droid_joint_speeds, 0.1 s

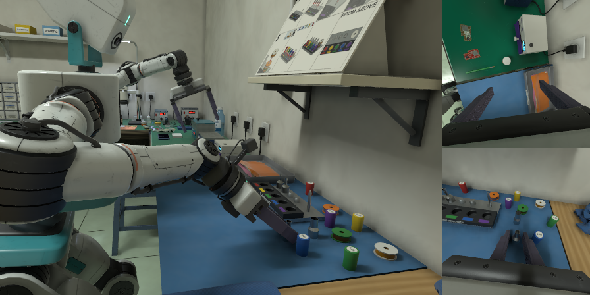R joints 110 97 -124 136 -147 54 67, 468 -402 21, 76 -11 -64, -14 -99 0, 34. L joints 121 56 -96 116 97 -87 -37, 464 221 169, 37 -5 -93, 92 -13 37, 128. Torso joints 207. Base. Camera 111 -880 326, 37 91 -21, 93 -37 4

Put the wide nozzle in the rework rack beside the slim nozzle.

[0.00, 0.00, 0.00, 0.00, 0.00, 0.00, 0.00, 0.78, 0.00, 0.00, 0.00, 0.00, 0.00, 0.00, 0.00, 0.00, 0.000, 0.000, 0.000, 0.00]
